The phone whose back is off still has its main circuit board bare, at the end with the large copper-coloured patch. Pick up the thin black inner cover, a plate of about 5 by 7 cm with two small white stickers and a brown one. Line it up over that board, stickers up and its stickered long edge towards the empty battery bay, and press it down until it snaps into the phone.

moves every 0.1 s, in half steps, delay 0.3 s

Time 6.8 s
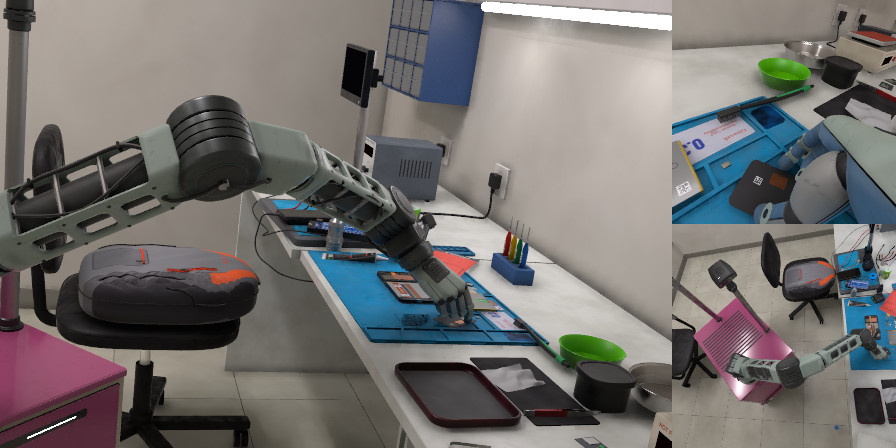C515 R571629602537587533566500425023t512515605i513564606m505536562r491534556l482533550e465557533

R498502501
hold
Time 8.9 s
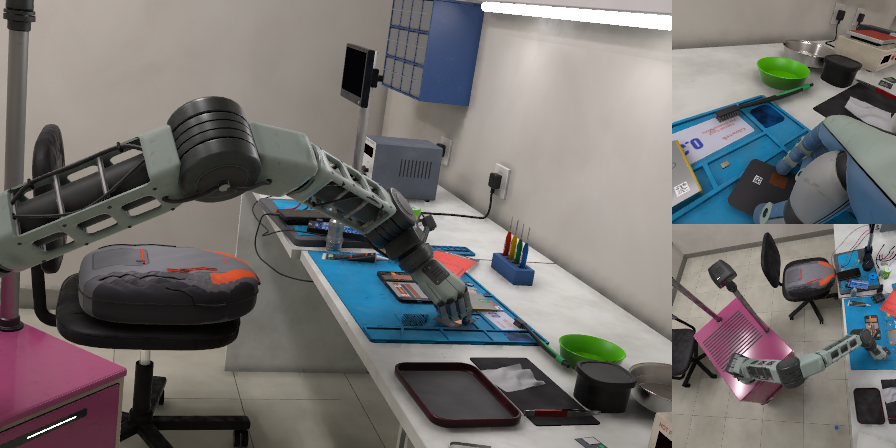C515 R571629602538587533566500425020t513515605i512559606m505536562r491534556l482533550e466557533

Rt500511498i501489497m500500497l501500498
Rt500510498m500500497r500500498l501500498
Rr500500498l500500498
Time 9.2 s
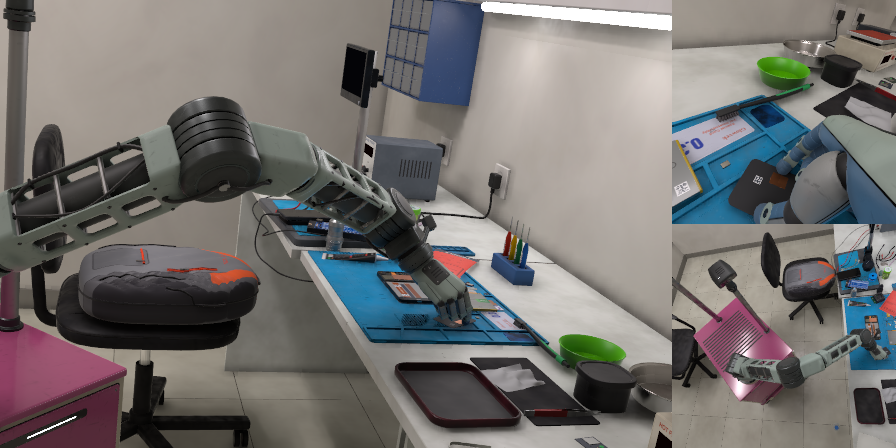C515 R571630602538587533566500425020t513515605i513559606m505537560r491534554l482533549e466557534

Ri501489498m500500497r500500498l500500498
Rr500500498
Rr500501498l500501499
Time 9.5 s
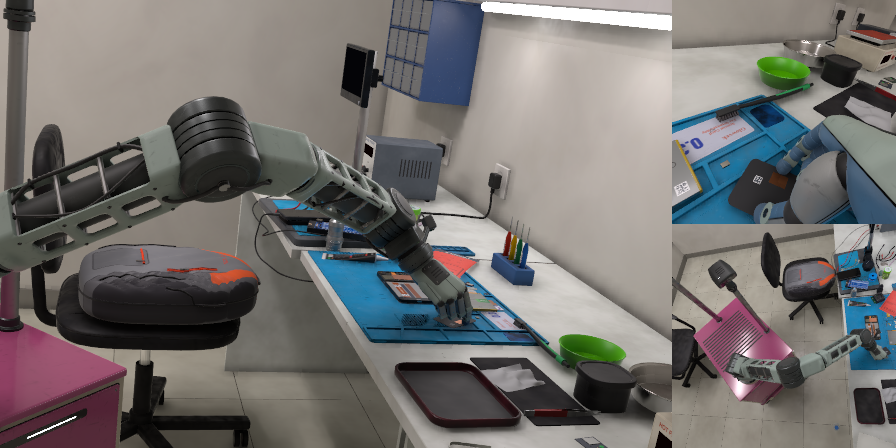C515 R571630602538587533566500425020t512515605i512559606m505537557r492534551l482533546e466557534

R498498501
R497496499
Rt500508499i501490498
Ri501491498m500500501
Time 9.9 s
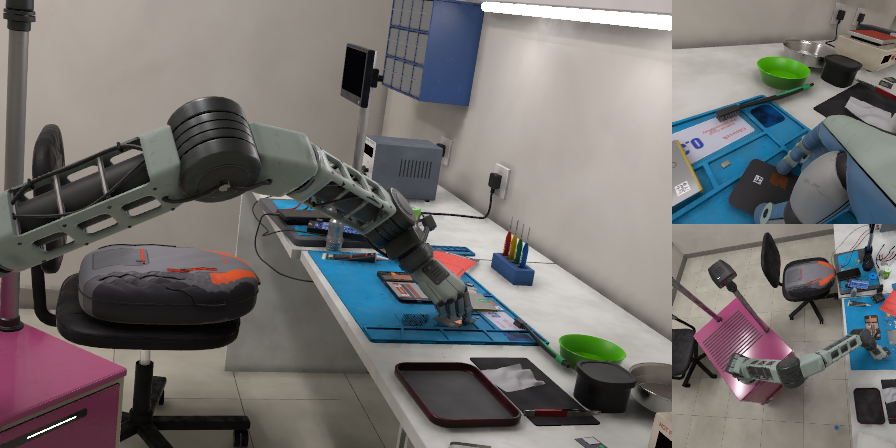C515 R571629602537587533566500425020t512515605i512559606m505537555r492535550l482534545e466557534

R498494501r500500501
Rt501508499l500500501
R498494501
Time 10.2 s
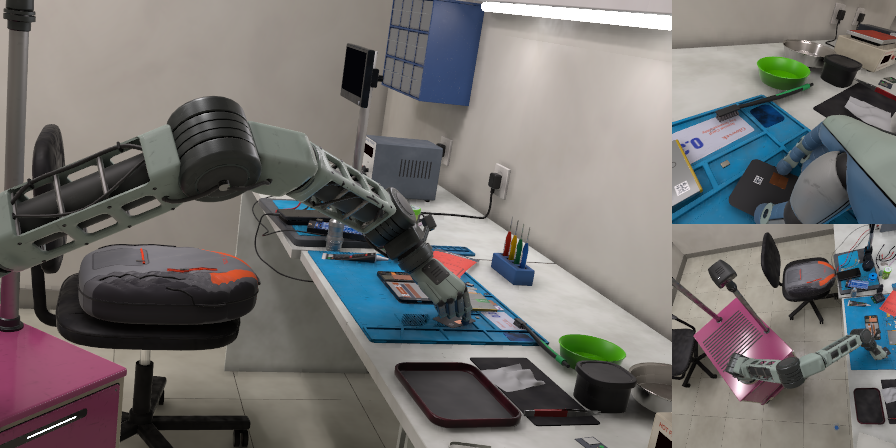C515 R571629602537587533566500425020t512515605i512559606m505537555r492535549l482534545e465557533

R499490498
R498486501
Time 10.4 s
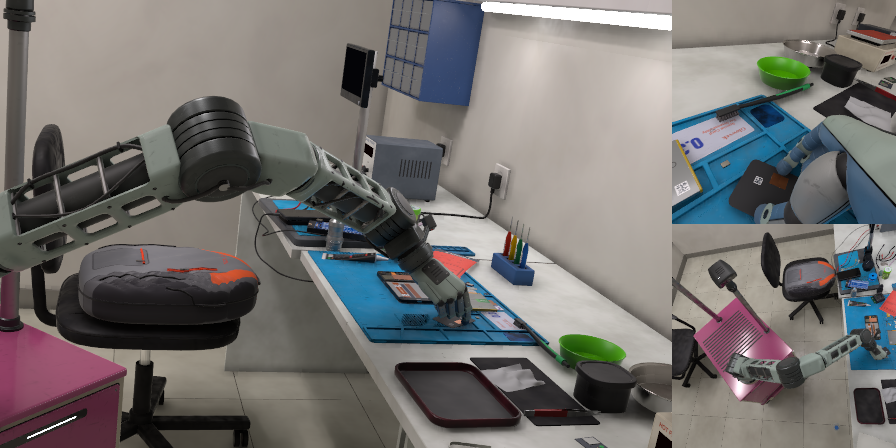C515 R571629602537587533566500425020t512515605i512559606m505536556r492535550l482534545e465557534

R491476512500506500500
R482464530500512500500
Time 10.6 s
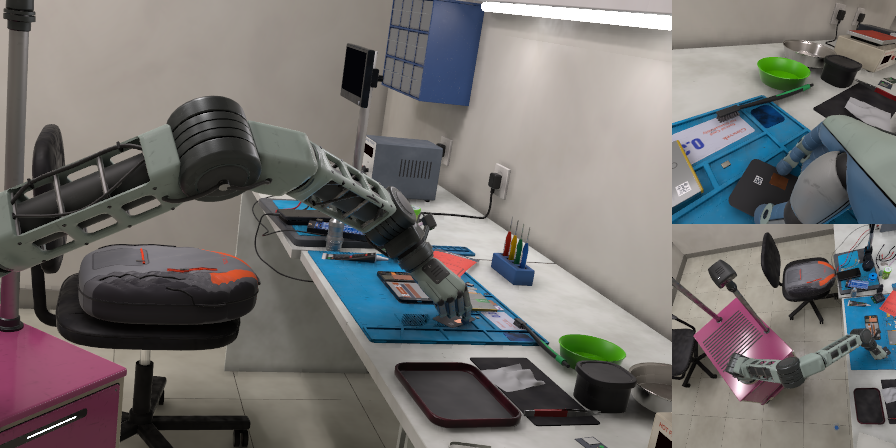C515 R571629602537587533566500425020t512515605i512559606m506536556r492535550l482534546e465557533

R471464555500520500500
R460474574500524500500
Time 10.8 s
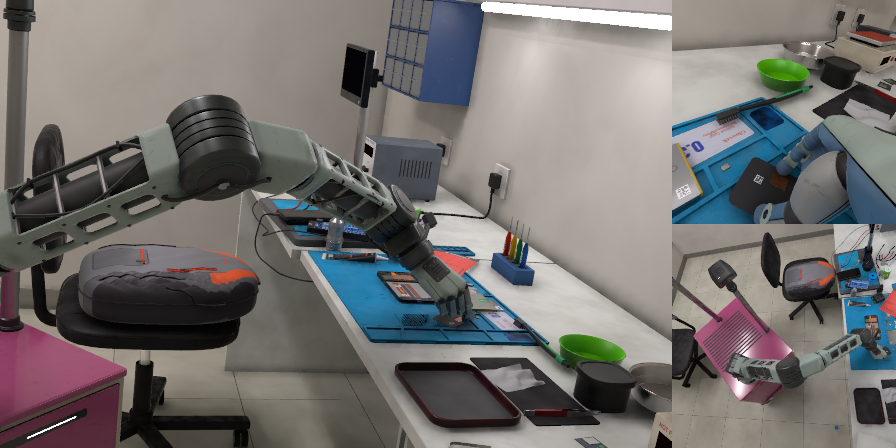C515 R571627602537587532565500424020t513515605i512558606m506536556r492535550l482534546e465556535

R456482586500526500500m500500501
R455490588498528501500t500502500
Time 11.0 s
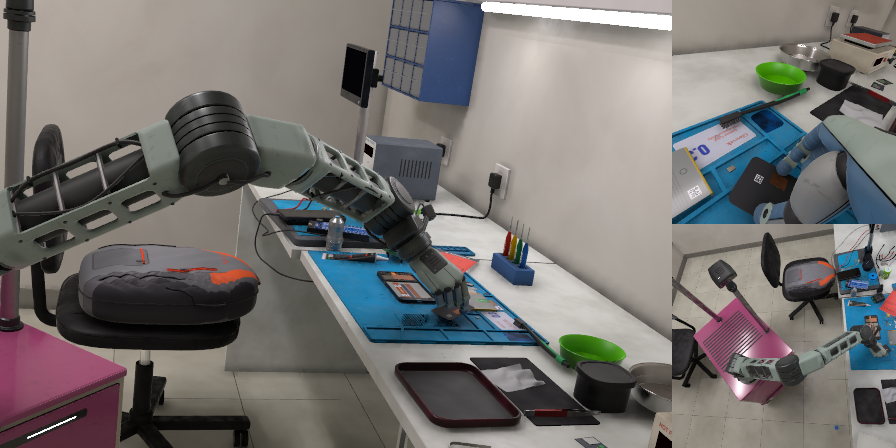C515 R569623607539587530561500421018t513516605i512557606m506536556r492535551l482534546e464555540

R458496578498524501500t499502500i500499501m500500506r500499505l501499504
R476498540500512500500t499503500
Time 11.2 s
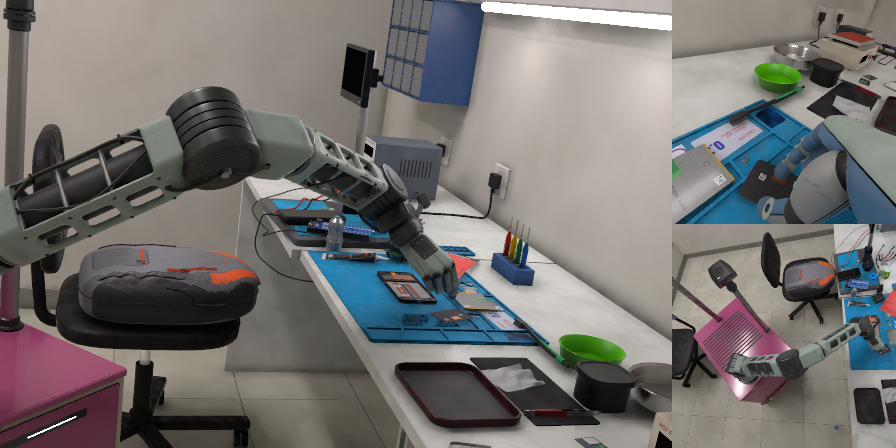C515 R564621615542587527553501415009t513522604i513551604m506536556r492535551l482534546e463556549

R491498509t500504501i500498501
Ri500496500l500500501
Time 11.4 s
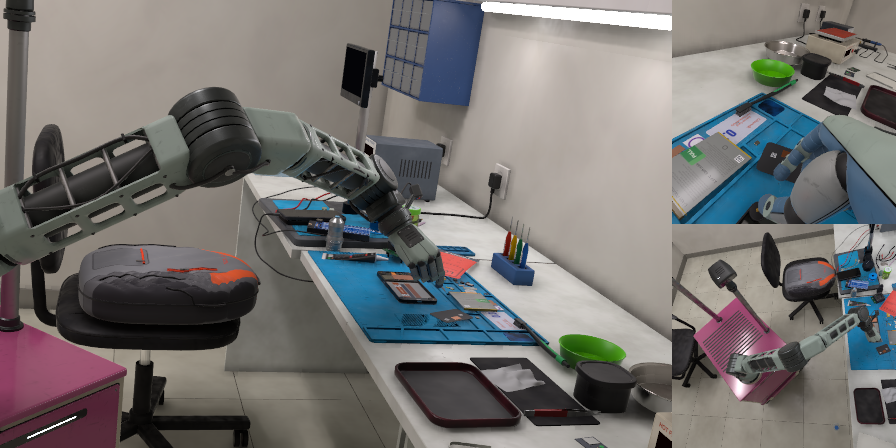C515 R559621625544587522544501410008t513523604i513551604m506536557r492535551l482534546e462558558

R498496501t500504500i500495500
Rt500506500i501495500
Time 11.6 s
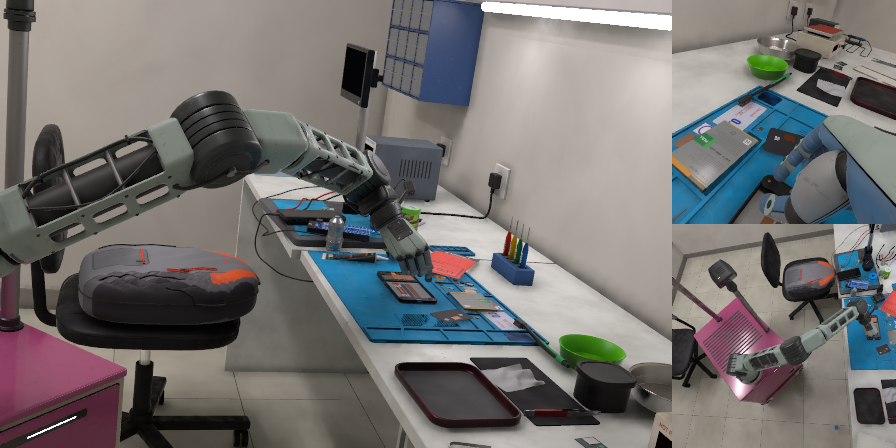C515 R558621627545587521541501409006t512525604i513550605m506536562r492534555l482533549e462559559

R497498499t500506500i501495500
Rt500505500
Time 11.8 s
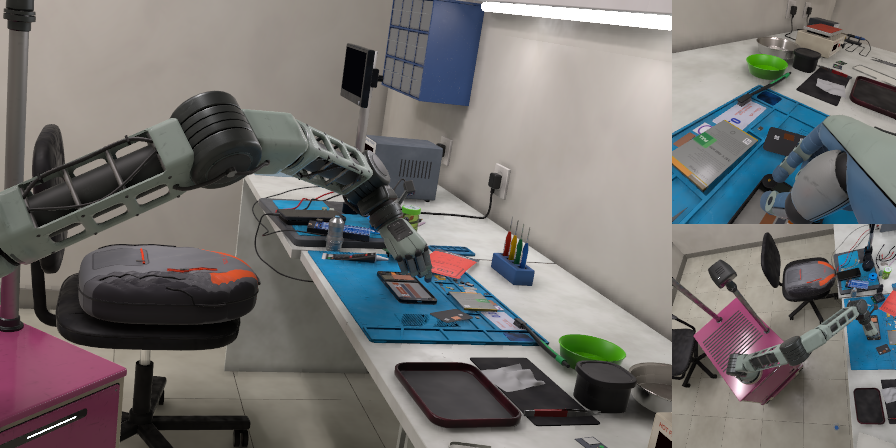C515 R558621628545587521541501409003t513527605i513548605m506536562r492534555l482533550e462559560

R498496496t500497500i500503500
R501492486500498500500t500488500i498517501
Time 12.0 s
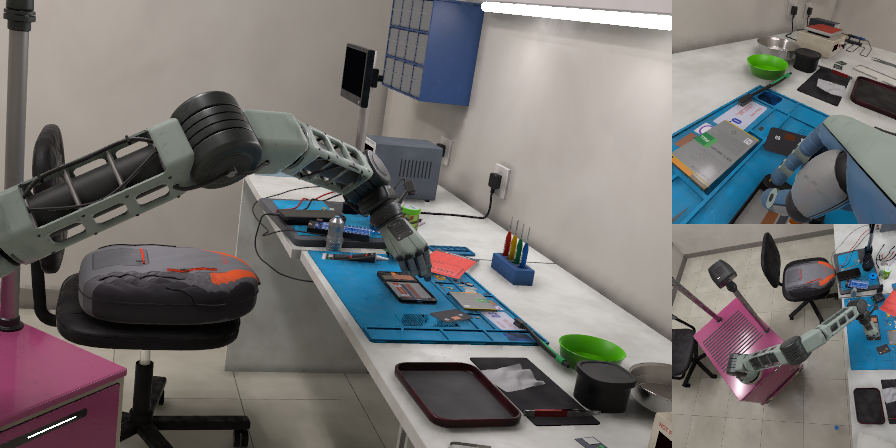C515 R558621628545587521541501409000t513530605i514545606m506536562r492534555l482533550e462559560

R506492469500494500500t500483500i498523501
R513490448500492500500i499518499
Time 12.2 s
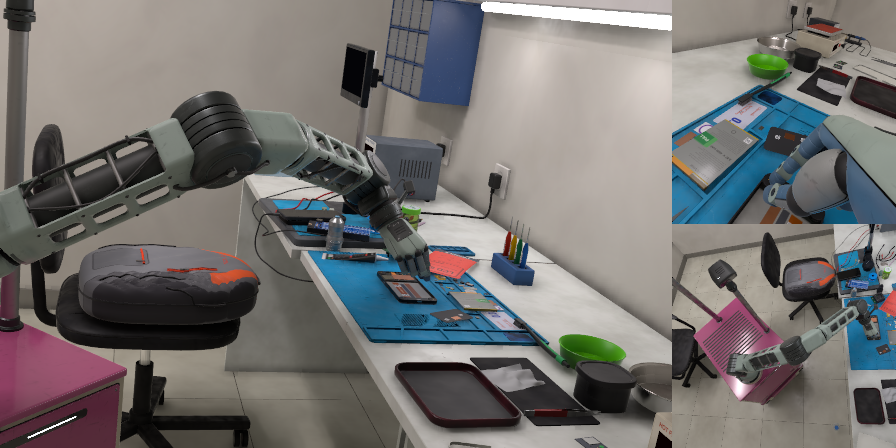C515 R558621628545587521541501409000t513532605i514544606m506536562r492534555l482533550e462559559

R516490430499488498500i500507498
R518492424501488497500
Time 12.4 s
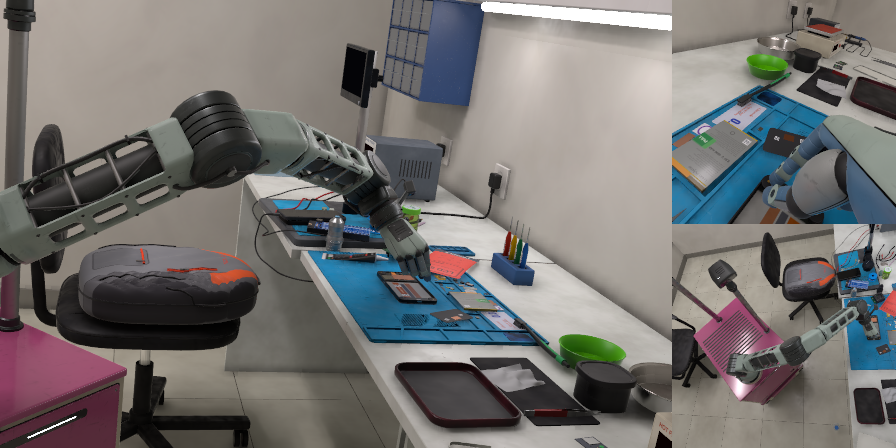C515 R558620626544587521542501409006t513525605i513552607m506536562r492534555l482533550e462557556

R516494430502488499500
R512496446500490500500
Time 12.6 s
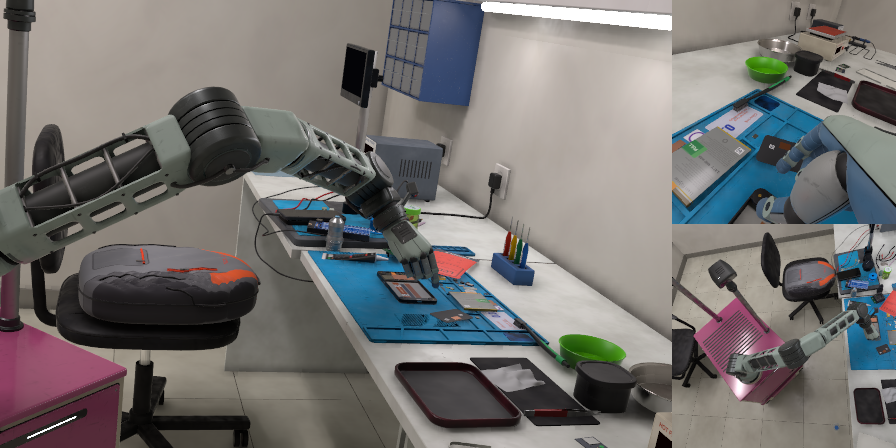C515 R560620619544587523545500411021t513517605i513564606m506536562r492534555l482533550e462554550

R508498464500494500500
R504498482
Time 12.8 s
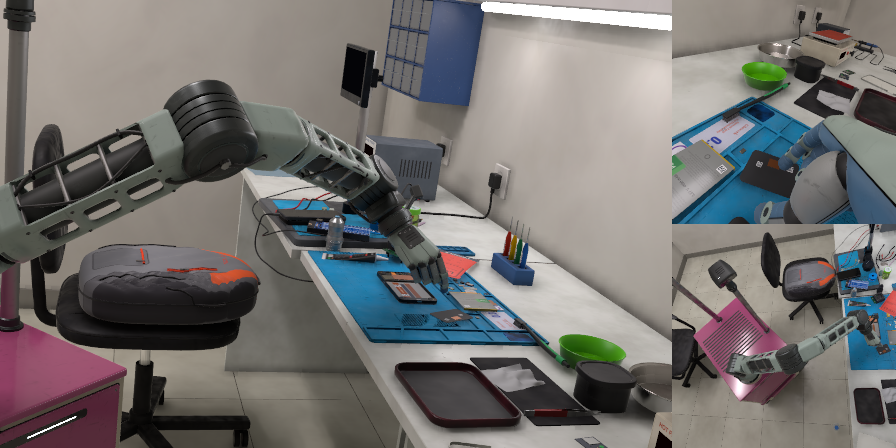C515 R562619611543587525550500413022t513515605i513564605m506536562r492534555l482533550e461552543

hold
hold
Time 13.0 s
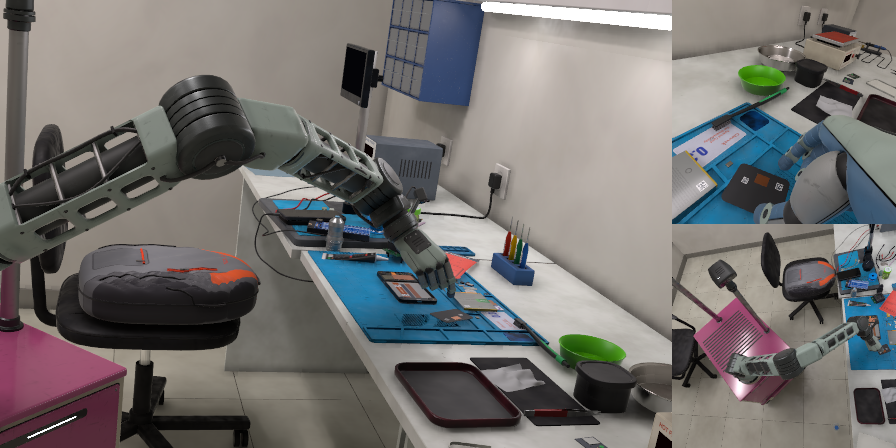C515 R564620606542587526553500415023t513515605i513564605m506536562r492534555l482533550e461551539

hold
R497496499
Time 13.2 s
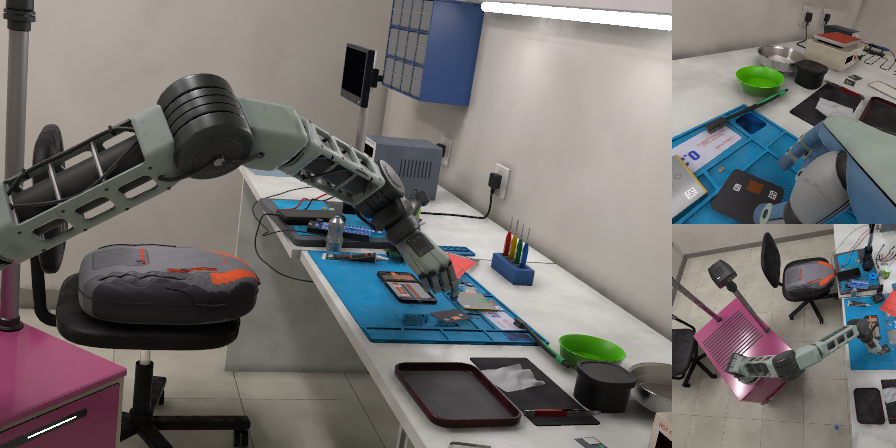C515 R564620604542587527553500415023t513515605i513564605m506536562r492534555l482533550e461551539

hold
hold
hold
